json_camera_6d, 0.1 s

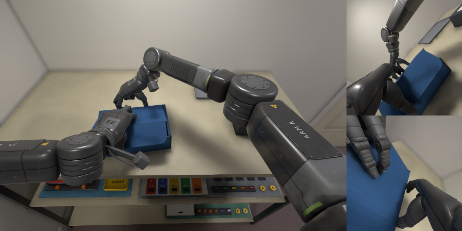R -155 -27 665, -2 68 73, -100 5 -8, 80, tips 15 0 124, 24 95 126, 6 94 125, -10 40 66, -21 39 60. L -144 52 521, -9 35 93, -20 91 -36, 96, tips 15 12 123, 23 -106 124, 7 -106 125, -10 -40 66, -21 -39 60. Base. Head -13 42. Camera 526, 2 -68 -73
{"right": {"position": [-0.155, -0.027, 0.665], "rotation": [0.096, 0.730, -0.676, -0.995, 0.055, -0.082], "gripper": 0.080, "thumb": [0.015, 0.000, 0.124], "index": [0.024, 0.095, 0.126], "middle": [0.006, 0.094, 0.125], "ring": [-0.010, 0.040, 0.066], "little": [-0.021, 0.039, 0.060]}, "left": {"position": [-0.144, 0.052, 0.521], "rotation": [0.976, 0.217, 0.010, -0.198, 0.910, -0.364], "gripper": 0.096, "thumb": [0.015, 0.012, 0.123], "index": [0.023, -0.106, 0.124], "middle": [0.007, -0.106, 0.125], "ring": [-0.010, -0.040, 0.066], "little": [-0.021, -0.039, 0.060]}, "base": [0.000, 0.000, 0.000], "head": [-0.221, 0.727]}

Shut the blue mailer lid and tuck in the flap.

{"right": {"position": [-0.155, -0.025, 0.664], "rotation": [0.103, 0.731, -0.675, -0.994, 0.060, -0.086], "gripper": 0.080, "thumb": [0.016, -0.001, 0.124], "index": [0.026, 0.094, 0.126], "middle": [0.006, 0.094, 0.125], "ring": [-0.011, 0.040, 0.066], "little": [-0.021, 0.039, 0.060]}, "left": {"position": [-0.147, 0.036, 0.534], "rotation": [0.977, 0.213, 0.003, -0.196, 0.904, -0.381], "gripper": 0.090, "thumb": [0.013, 0.004, 0.126], "index": [0.024, -0.106, 0.124], "middle": [0.007, -0.106, 0.125], "ring": [-0.010, -0.040, 0.067], "little": [-0.022, -0.039, 0.059]}, "base": [0.000, 0.000, 0.000], "head": [-0.221, 0.727]}
